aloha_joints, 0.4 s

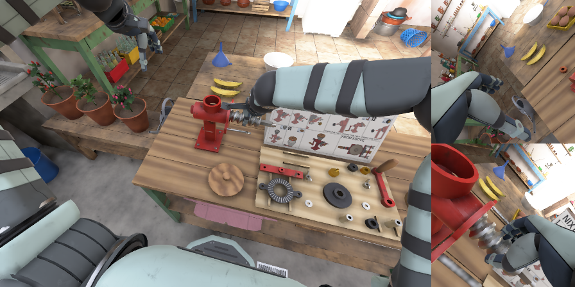R joints 134 1 49 97 44 -2 8, 549 9 175, 0 9 -100, 100 0 0, 38, tips 14 15 105, 18 66 106, 3 66 105, -11 66 102. L joints 149 42 51 84 68 -19 -50, 556 308 345, 0 0 -100, -100 0 0, 81, tips 13 10 103, 18 -89 104, 3 -89 105, -11 -90 102. Torso joints 684. Base. Camera 126 19 606, 56 13 -82, 23 -97 0
[2.606, 0.730, 0.890, 1.467, 1.181, -0.328, -0.869, 1.00, 0.013, 0.010, 0.103, 0.018, -0.089, 0.104, 0.003, -0.089, 0.105, -0.011, -0.090, 0.102, 2.343, 0.012, 0.853, 1.690, 0.775, -0.031, 0.139, 0.47, 0.014, 0.015, 0.105, 0.018, 0.066, 0.106, 0.003, 0.066, 0.105, -0.011, 0.066, 0.102, 0.684, 0.000, 0.000, 0.000]

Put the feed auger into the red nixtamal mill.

[2.608, 0.731, 0.890, 1.470, 1.182, -0.326, -0.867, 1.00, 0.013, 0.010, 0.103, 0.018, -0.089, 0.104, 0.003, -0.089, 0.105, -0.011, -0.090, 0.102, 2.350, 0.021, 0.853, 1.692, 0.768, -0.037, 0.123, 0.29, 0.019, 0.059, 0.083, 0.017, 0.040, 0.098, 0.004, 0.052, 0.101, -0.010, 0.060, 0.101, 0.684, 0.000, 0.000, 0.000]
